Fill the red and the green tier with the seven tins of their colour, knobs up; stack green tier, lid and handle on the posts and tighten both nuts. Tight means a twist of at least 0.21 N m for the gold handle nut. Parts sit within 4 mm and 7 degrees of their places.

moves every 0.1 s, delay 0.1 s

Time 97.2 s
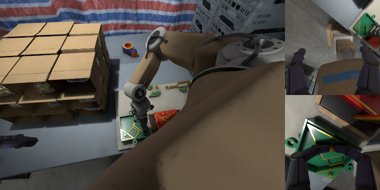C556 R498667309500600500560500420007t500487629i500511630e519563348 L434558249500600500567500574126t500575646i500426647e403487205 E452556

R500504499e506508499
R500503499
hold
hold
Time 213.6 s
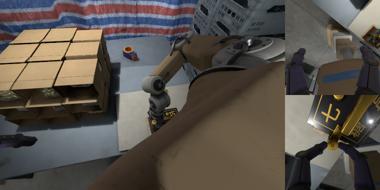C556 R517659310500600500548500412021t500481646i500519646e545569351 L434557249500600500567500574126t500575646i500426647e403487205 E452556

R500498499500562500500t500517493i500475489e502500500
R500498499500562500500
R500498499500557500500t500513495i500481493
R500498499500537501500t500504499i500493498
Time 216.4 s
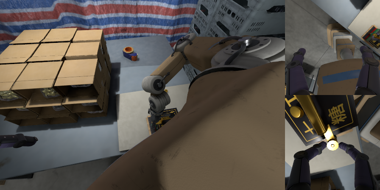C556 R517659310500600500473500404028t500478646i500522647e546570350 L433558249500600500567500574126t500575646i500426647e402487205 E452556

R500498499501439500500t500506500i500495500
R500498498500438500500t500505500
R500498498500448500500t500506500
R501499499500489500500t500503499i500496499e497497501
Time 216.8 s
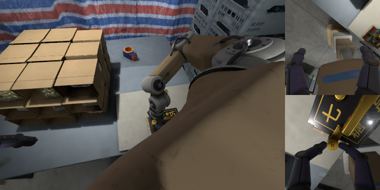C556 R517659310500600500568500427025t500480647i500521647e545568351 L433558249500600500567500574126t500575646i500426647e403487205 E452556

R501499499500532500500t500510496i500487495
R501499499500556500500t500516493i500477490
R500499499500561500500t500517492i500475489
R500498498500561500500t500518492i500475489
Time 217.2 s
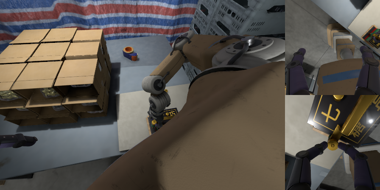C556 R517659310500600500547500412021t500482646i500519646e545568351 L434557249500600500567500574126t500575646i500426647e403487205 E452556

R500498498500561500500t500517493
R500498498500561500500
R500498498500557500500e501500500
R500498498500537500500
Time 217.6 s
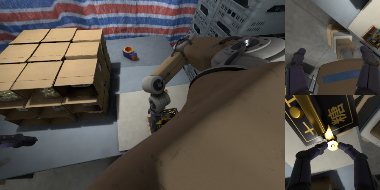C556 R517659310500600500472500404020t500482646i500519646e546570350 L433557249500600500567500574126t500575646i500426647e402487204 E452556

R500498499500514500500
hold
hold
Rt500513495i500481493
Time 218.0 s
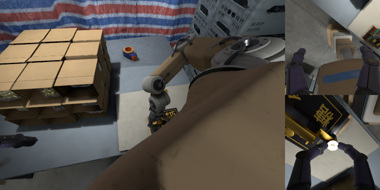C556 R517659310500600500434500425020t500482646i500519646e546570350 L433558249500600500567500574126t500575646i500426647e402487205 E452556

Rt500505498i500493498
Rt500499500i500501500
Rt500497500i500503500
Rt500495500i500505500
Rt500489500i500510500
Rt500491500i500508500
Rt500495500i500505500
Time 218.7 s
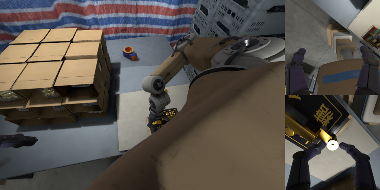C556 R517659310500600500434500425036t500473646i500526646e547570350 L433558249500600500567500574126t500575646i500426647e402487205 E452556

Rt500499500
hold
R499499500
R492498512500499500500
R485498525
R488499536500498500500
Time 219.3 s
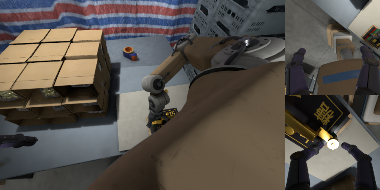C556 R516659312500600500434500425042t500470646i500529646e547569351 L433558249500600500567500574126t500575646i500426647e402487205 E452556

R498499542
R512498549501498501500
R523498554501498501500
R532498557500497500500
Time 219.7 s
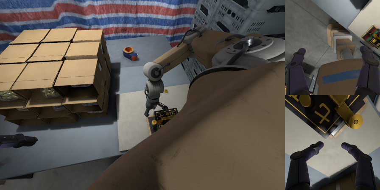C556 R514659327501600499436500423042t500470646i500529646e556562353 L434558249500600500567500574126t500575646i500426647e403487205 E452556

R536498559500497500500
R537498559501497500500
R537498558501497500500
R537498559501497500500e510488499
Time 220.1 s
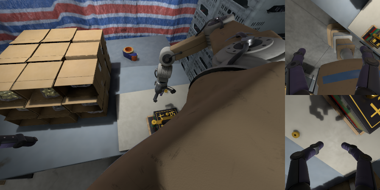C556 R529659354500600499439500421042t500470646i500529646e570554351 L433558249500600500567500574126t500575646i500426647e402487204 E452556

R535499555500497500500
R529504546501498500500
R522512534501498500500
R515525522
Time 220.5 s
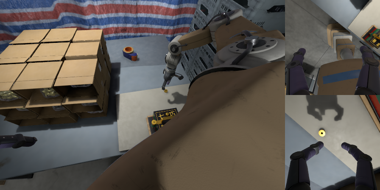C556 R543660378500600499442499418042t500470646i500529646e572551351 L433558249500600500567500574126t500575646i500426647e402487204 E452556

R508537512
R504542504501499499500
R501539500
R500523498
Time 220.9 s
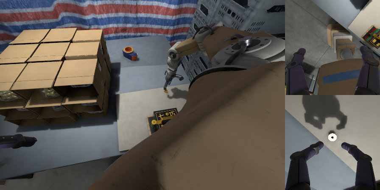C556 R548674385500600499444499417042t500470646i500529646e563562351 L433558249500600500567500574126t500575646i500426647e402487204 E452556

R500507497
hold
hold
hold
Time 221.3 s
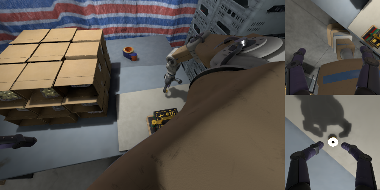C556 R548680385500600499444500417042t500470646i500529646e559567350 L433558249500600500567500574126t500575646i500426647e402487204 E452556

hold
R499499498
hold
hold
hold
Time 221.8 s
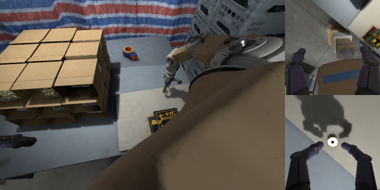C556 R548681385500600499444500417042t500470646i500529646e559567350 L433558249500600500567500574126t500575646i500426647e402487204 E452556

R500503498
R500509498501500501500
R500511498
R500509498t500505500i500495500
